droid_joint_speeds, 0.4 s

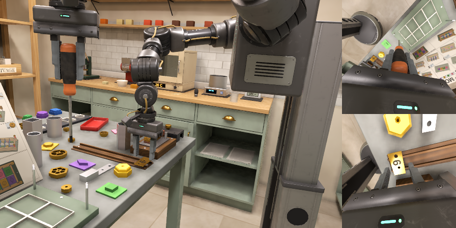R joints 82 -16 -115 86 -67 -6 -65, 390 81 37, 0 0 -100, 98 -22 0, 50. L joints 134 51 -129 113 -78 23 77, 460 401 329, 0 0 -100, 93 37 0, 29. Torso joints 873. Base. Camera 161 867 388, 18 -95 -24, -98 -20 7

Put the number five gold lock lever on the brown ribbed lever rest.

[0.25, 0.50, 0.14, 0.70, -0.11, -0.01, 0.15, 0.54, 0.00, 0.00, 0.00, 0.00, 0.00, 0.00, 0.00, 1.00, 0.000, 0.000, 0.000, 0.000]
